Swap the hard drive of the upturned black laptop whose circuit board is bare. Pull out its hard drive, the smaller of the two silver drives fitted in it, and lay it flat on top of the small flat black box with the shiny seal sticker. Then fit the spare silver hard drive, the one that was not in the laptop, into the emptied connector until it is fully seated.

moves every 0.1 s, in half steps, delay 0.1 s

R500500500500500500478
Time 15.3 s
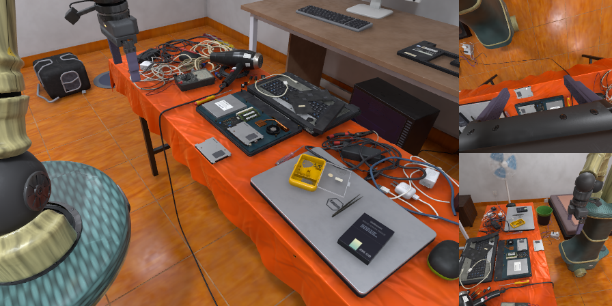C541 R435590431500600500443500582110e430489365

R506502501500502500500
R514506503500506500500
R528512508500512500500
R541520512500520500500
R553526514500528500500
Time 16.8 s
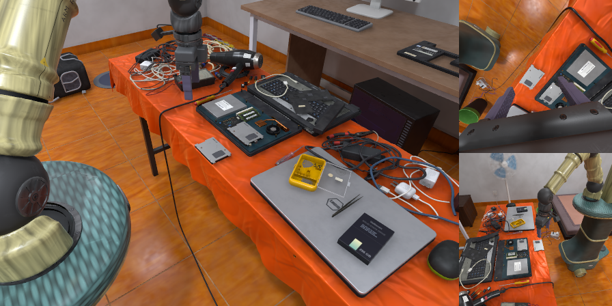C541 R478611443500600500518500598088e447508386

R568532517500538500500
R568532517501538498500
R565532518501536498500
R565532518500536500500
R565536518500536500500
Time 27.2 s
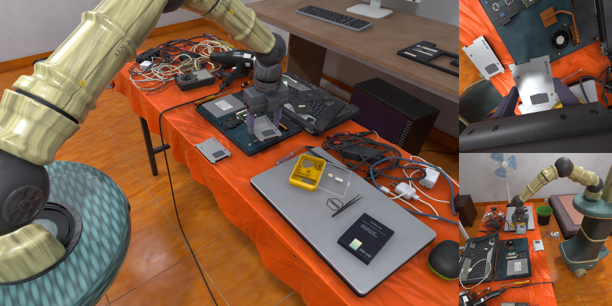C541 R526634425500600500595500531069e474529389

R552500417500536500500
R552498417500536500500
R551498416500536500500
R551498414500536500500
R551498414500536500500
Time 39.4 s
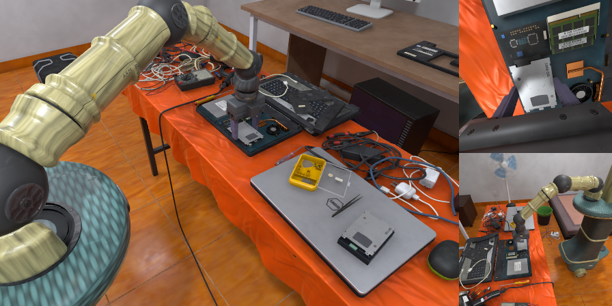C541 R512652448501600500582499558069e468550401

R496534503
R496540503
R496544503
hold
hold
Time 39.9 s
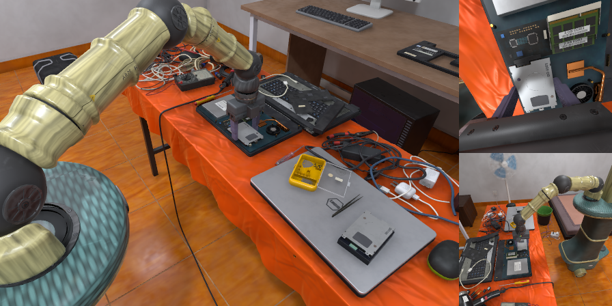C541 R512653448501600500582499557069e468551401

hold
R498530504
R499518502
R499508502
R499500502
R499498502
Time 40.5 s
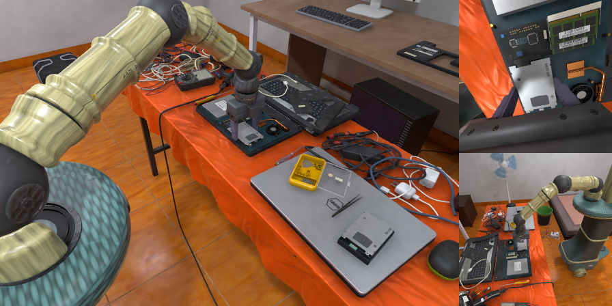C541 R512653448501600500582499557069e468549401

hold
hold
R499498502500498500519
hold
hold
hold
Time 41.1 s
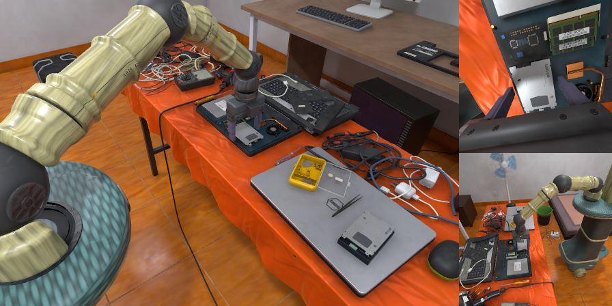C541 R512652449501600500581499558088e468549401

R501496498
R501488498
R501472498
R500454500
R498436499
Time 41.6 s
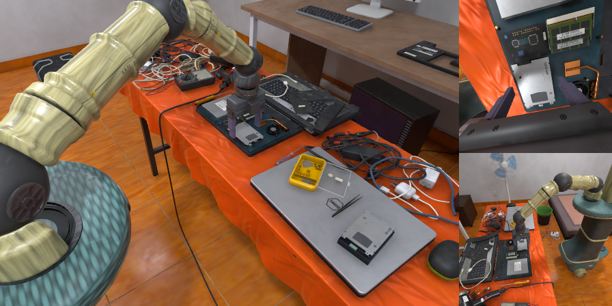C541 R512647449501600501581499558088e467545400

R498420499
R500418500
R500428500
R498448499
R498466499
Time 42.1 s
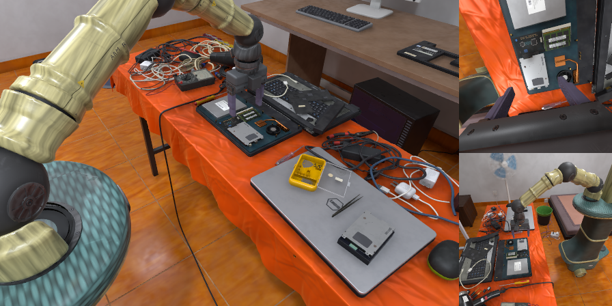C541 R511627448501600501581499558088e464533396

R500482500
hold
hold
R500500500
hold
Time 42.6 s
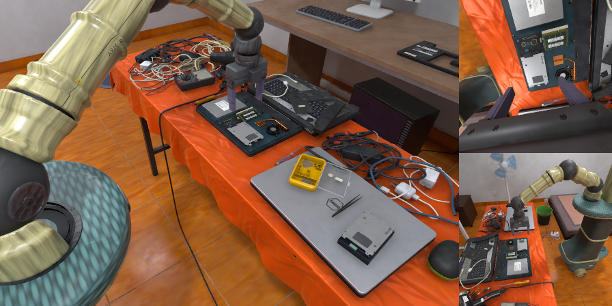C541 R512625448501600500581499558088e464532396

hold
hold
hold
hold
hold
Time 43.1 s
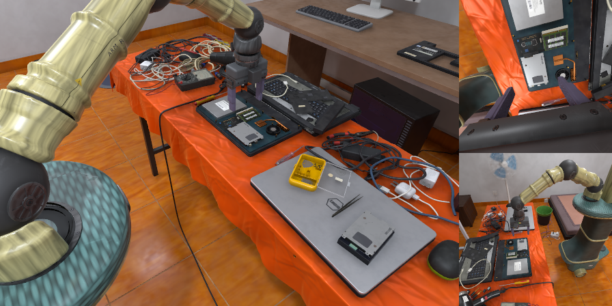C541 R512625448501600500581499558088e464532396

done
